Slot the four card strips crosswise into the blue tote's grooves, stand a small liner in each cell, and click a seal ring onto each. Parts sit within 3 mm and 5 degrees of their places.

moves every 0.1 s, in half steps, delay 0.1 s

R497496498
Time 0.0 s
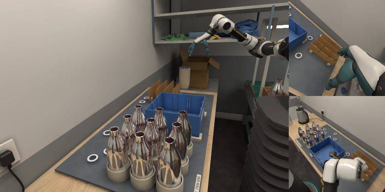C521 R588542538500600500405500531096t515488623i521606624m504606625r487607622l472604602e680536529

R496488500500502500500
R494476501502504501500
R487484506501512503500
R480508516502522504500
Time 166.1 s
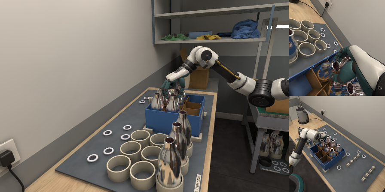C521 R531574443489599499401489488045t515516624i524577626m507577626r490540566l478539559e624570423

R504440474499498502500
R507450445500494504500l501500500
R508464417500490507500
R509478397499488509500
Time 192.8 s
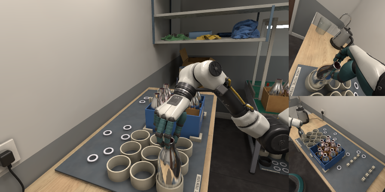C521 R515577355483597482434475429030t515522624i523568625m506568626r490540566l479539560e599583367

Rt500504500i500499500m500497499
Rt501513498i500497499m500493498r500501498l500500498
Rt501516497i499496498m500492497r500500497l501500497
Rt501514497i499494498r500500497
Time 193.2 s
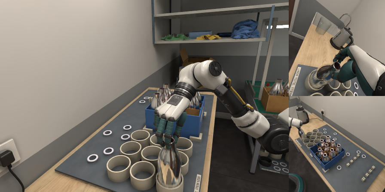C521 R515577355483597482434475429029t515523625i524566626m506567626r490540565l478539559e599582367

R504488498t501515497i499493498m500491497r500500497l501501497
R502474497r500500497
R502454497t501516496i499493498r500500497l500500498
R502436497r500500497l500500498
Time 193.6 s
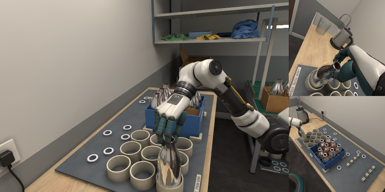C521 R515576355483597482434475429027t516523625i524565625m506566625r490540561l479540555e598582367

R503428502t501517496i499493498m500491497l500500498
R506430509t501519495i499492498m500490497r500501497l500501498
R515438529t501520495i499491498l500501498
R526444552m499489496
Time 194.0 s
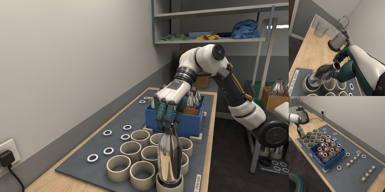C521 R515564356483597482434475429027t516524625i524565625m507566626r490540558l479540553e594576368

R538450579501500498500r499501499l500501499
R544456592
R548460597
R548462599m500490496r500502499
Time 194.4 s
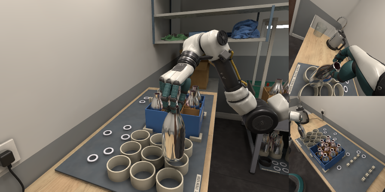C521 R521555370483597482434476429026t516523625i524564625m506566626r490541556l478541551e594572384

R548464599
R548466599501500498500
R547466598
R547468598
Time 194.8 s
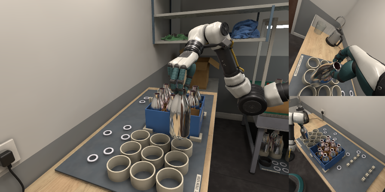C521 R530548390484597483434476429026t516523625i524564625m506566625r490543556l478542551e603567406

R548468599
R548470599
R548474599501500498500
R546476596
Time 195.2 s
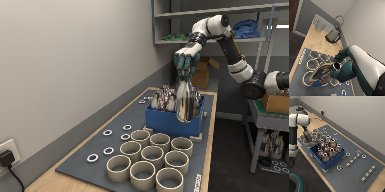C521 R539543410484597483434477429026t516523625i524564625m506566625r490543556l478542551e615558424

R541482588
R537490576
R529500559
R522506540503500499500
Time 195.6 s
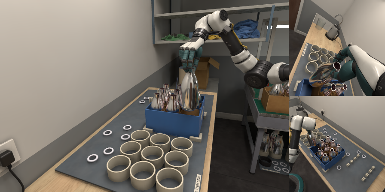C521 R547540427485597483434477429026t516523625i524564625m506566625r490543556l478542551e624550433

R514508523
R508506510
R503502502
hold
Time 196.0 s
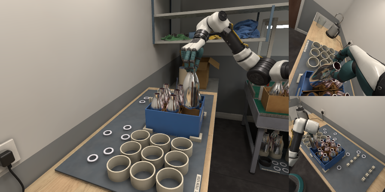C521 R550542434485598484434478429026t516523625i524564625m506566625r490543556l478542551e628549435

hold
R502496497
hold
R502498497
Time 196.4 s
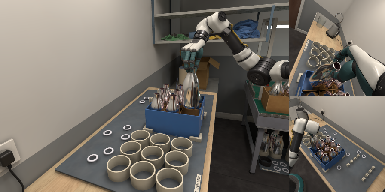C521 R550542434485598484434478428026t516523625i524564625m506566625r490543556l478542551e628549435

R504512498
R504528498
R506546499
R503556499
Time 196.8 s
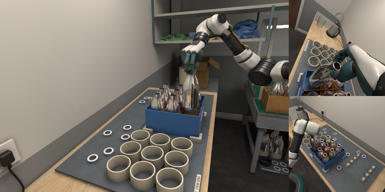C521 R550545434485598484434478428026t516523625i524564625m506566625r490543556l478542551e630550436

R504566498
R502570497
R502572497
R502572497
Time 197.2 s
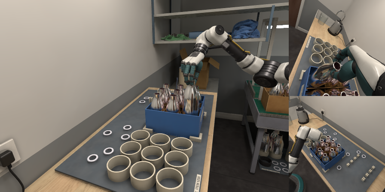C521 R550558434485598484434478428026t516523625i524564625m506566625r490543556l478542551e638553437

R501568498
R501558498
R502540497
R502524497
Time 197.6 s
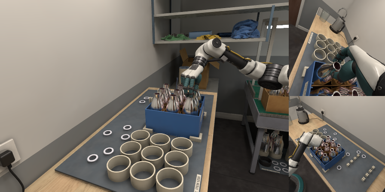C521 R550572434485598484434478428026t516523625i524564625m506566625r490543556l478542551e642556437

R502508497
hold
hold
R501500498t501511498i499496499m500495499
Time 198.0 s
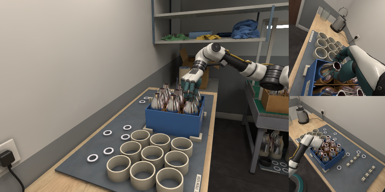C521 R550576434485598484434478428026t516523625i524564625m506566625r490543556l478542551e643557437

Rt500499500i500499500m500499500
Rt500498500i500502500m500502500
Rt500496500i500504500m500504500
Rt500493500i500511500m500510500r500499502l500499501
Ri500510500r500497503l500500503
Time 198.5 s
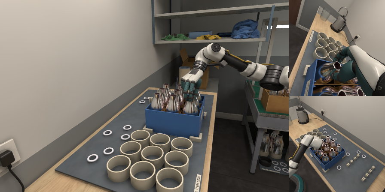C521 R550576434485598484434478428034t516520625i524568626m506569626r490543556l478542551e643557437

Rt500499500i500506500m500505500r500499505l500499503
Rr500499503l501498506
Rr500501505
Rt499501500r500499505l500500503
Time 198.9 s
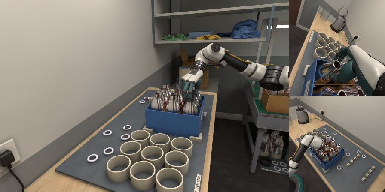C521 R550576434485598484434478428044t516517625i524576626m506576626r490541561l478539556e643557437

Rr500499504l500500502
Rr500500502
Rr500500501
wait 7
R502476497
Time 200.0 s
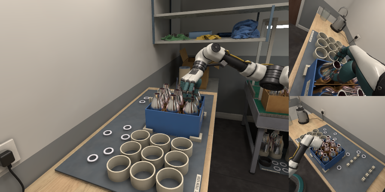C521 R550576434485598484434478428043t515518625i524576626m506576626r490540566l478539559e643557437

R501454498
R502426504504504498500
R502410511506508494500
R506402520509512489500
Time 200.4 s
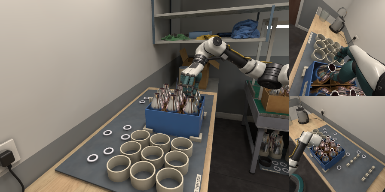C521 R550567435486598486432480429043t515518625i524576626m506576626r490540566l478539559e642555438

R506410528511516486500
R507444523510514488500
R503482514506510490500
hold
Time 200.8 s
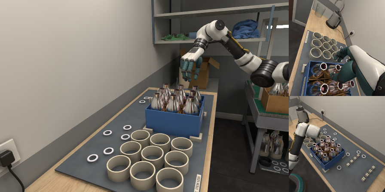C521 R551553440492599493425489435043t515518625i524576626m506576626r490540566l478539559e632551436

R502502501
hold
hold
hold
hold
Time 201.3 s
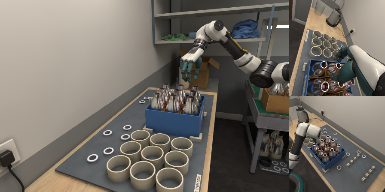C521 R552554441494600493424491436043t515518625i524576626m506576626r490540566l478539559e631552436

B499497502
B498494504
B497490506
B495487508
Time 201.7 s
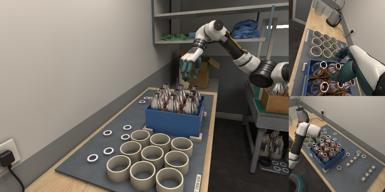C521 R551554441494600494425491435043t515518625i524576626m506576626r490540566l478539559e631552437

B494484511
B493482513
B493479514
R502496494 B492476516
